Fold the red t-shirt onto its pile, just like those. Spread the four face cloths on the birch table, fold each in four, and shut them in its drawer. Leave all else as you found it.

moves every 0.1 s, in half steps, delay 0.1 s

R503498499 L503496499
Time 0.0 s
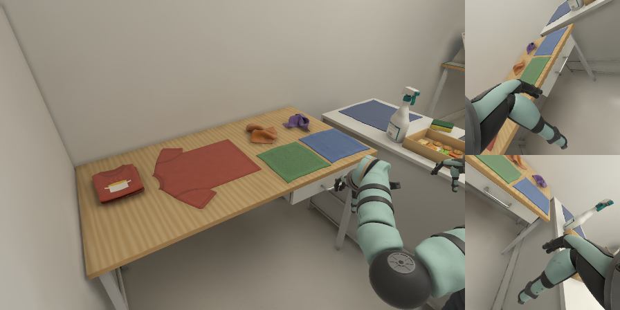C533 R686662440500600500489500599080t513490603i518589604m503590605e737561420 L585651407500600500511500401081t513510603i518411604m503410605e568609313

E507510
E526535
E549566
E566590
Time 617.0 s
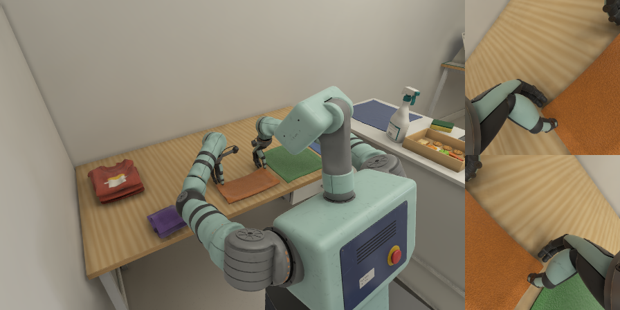C533 R526678493521590462455543578034t513516604i518563605m503563605e599634472 L480678468522590462544457421035t513484604i518437605m503437605e465640393

R500496497
hold
R500494497 L500494497
R500486500504500502500 L497482500504498502500
R498478504507500502500 L495470504509498505500
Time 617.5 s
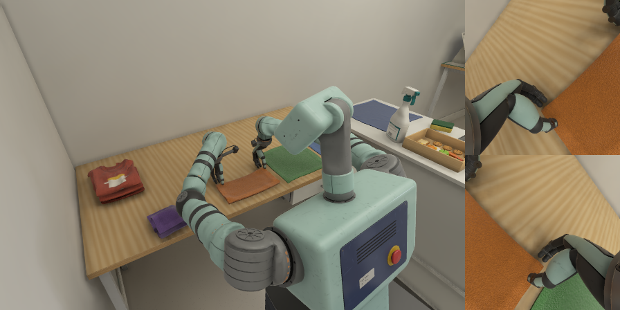C533 R526678493521590462455543578034t513516604i518562605m503563605e599634472 L480678468521590462544457421035t513484604i518437605m503437605e465640393

R498472504511500504500 L495464504512500508500
R498470504512500506500 L497464503515500509500
R501468507513500507500 L500466500515502509500
R503468510513500507500 L503466497513506507500
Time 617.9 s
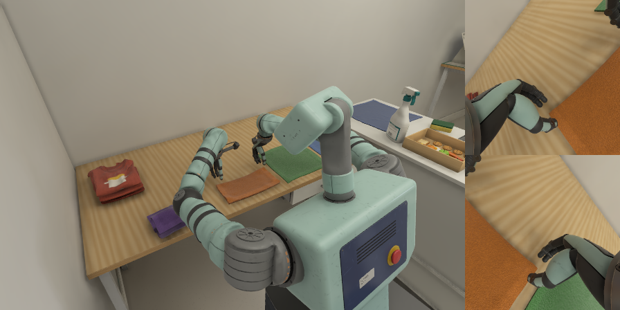C533 R525673495518593469454536581034t513516604i518562605m503563605e601632472 L479671469517594471546466418035t513484604i518437605m503437605e463638392

R507468512513500507500 L506466495512510506500
R513468516515500509500 L506468495512514506500
R519470518515500509500 L509472495512518506500
R524472520513500507500 L512476496511522504500
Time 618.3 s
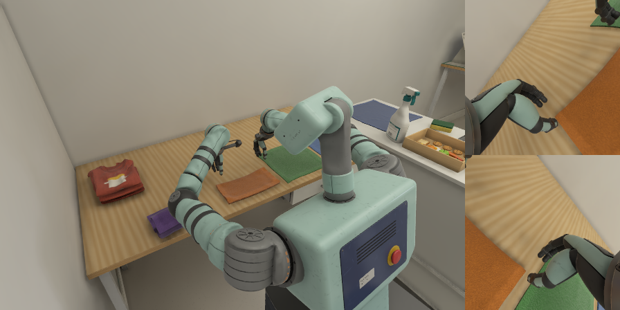C533 R526666499512597479452524585034t513516604i518562605m503563605e605630472 L480665470510597479541477412035t513484604i518437605m503437605e460637390

R524476520512500506500 L512480496508524504500
R525480518512500506500 L512486496507524502500
R524482517511500507500 L511490494506522501500
R521486514507500505500 L511492494503520500500
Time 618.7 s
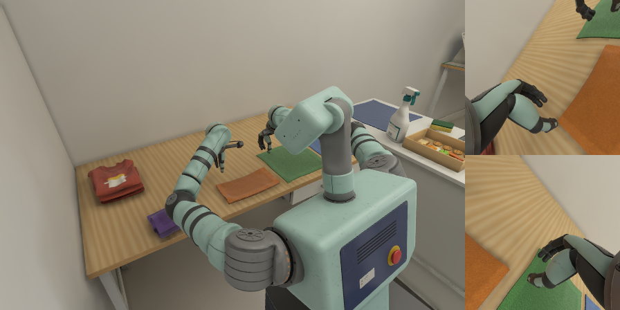C533 R532662504507599489451513586034t513516604i518562605m503563605e612628472 L482661469504599485526485405035t513484604i518437605m503437605e458638389

R512490508504502502500
hold
hold
hold
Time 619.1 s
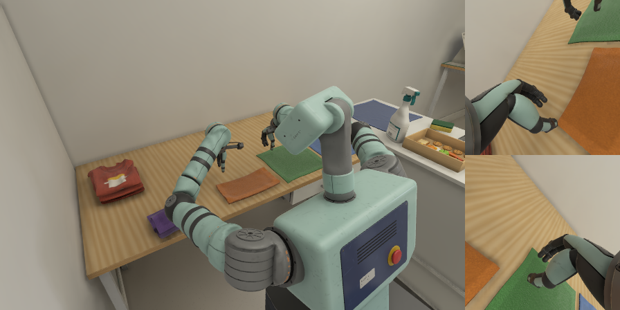C533 R534660506505600492452509587034t513516604i518562605m503563605e615628472 L483660469502599486517486402035t513484604i518437605m503437605e458639388

hold
hold
R498498481501490502500t500497500i500503500m500503500 L505498491503492500500t500503500i500497500m500497500
R492498465504482502500 L509498482506482501500
R492498458504478502500 L511496478507478502500
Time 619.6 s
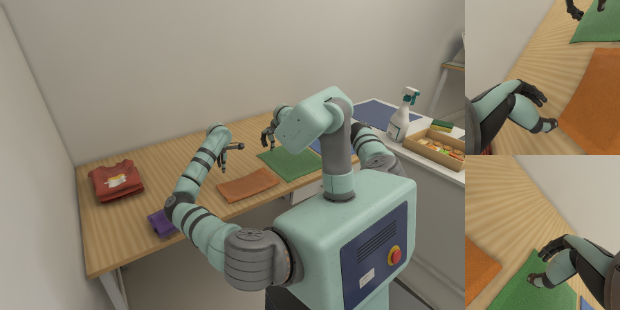C533 R534661504504600494447508585036t513515604i518564605m503564605e616628471 L484661468503599487521487403037t513485605i518436605m503436605e458639388

R491498454503476503500 L511498478507476502500
R491502451503476503500 L514502479507472502500
R491504451504476505500 L514504479507472502500
R491506451504474505500e506524495 L514506479507472502500
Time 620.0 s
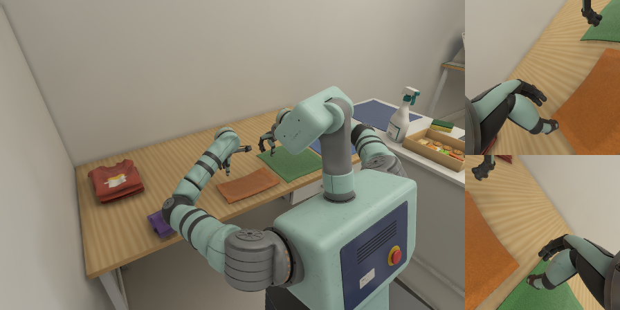C533 R532661494503600497433504574040t513513604i518565605m503566605e619630471 L487661464503600494541493409040t513487604i518435605m503434605e456640386

R491510454503474503500 L514510479505472503500
R490512456503478503500 L512512480505476503500e508512504
R493514459503480503500 L511512481505478503500
R494516467500482503500 L509514482503480503500
